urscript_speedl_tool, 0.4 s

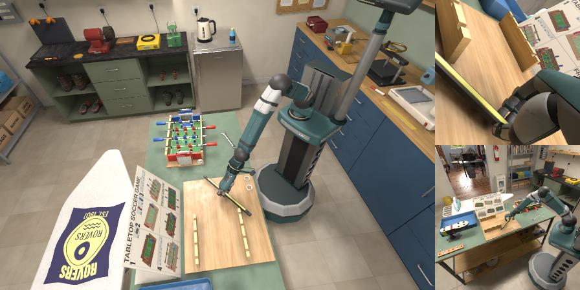R -2 1016 589, -7 100 -1, -70 -6 -71, 9, tips 15 34 124, 21 58 125, 4 58 125. Base. Camera 1053, -3 74 68, 100 4 0

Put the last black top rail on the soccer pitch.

speedl(in_tool([-0.002, 0.003, -0.040, 0.00, 0.00, 0.00]), a=5)
rq_move(255)
set_thumb([0.000, 0.000, 0.000])
set_index([0.001, -0.002, 0.000])
set_middle([0.000, 0.000, 0.000])
set_base([0.000, 0.000, 0.000])
